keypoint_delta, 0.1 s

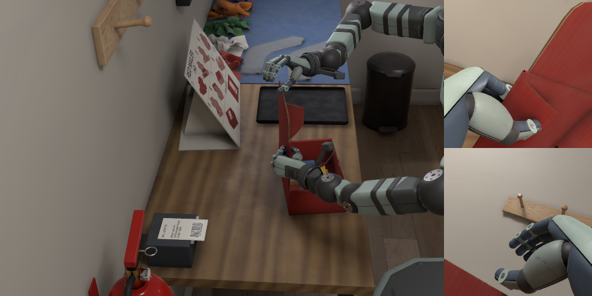R 99 770 1399, -61 44 -66, -53 -84 -7, 30, tips 12 18 104, 18 61 106, 3 61 106, -10 61 102. L 117 925 1325, 3 14 99, 100 0 -3, 11, tips 13 -19 104, 17 -42 106, 3 -41 106, -11 -51 102. Base. Camera 1105, -3 57 82, 100 5 0

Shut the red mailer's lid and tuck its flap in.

R501508498497494500502502500t500501500i500500500r500500500 L500500500495500500504500500t500498500i500501500m500502499r500501500 B500500500
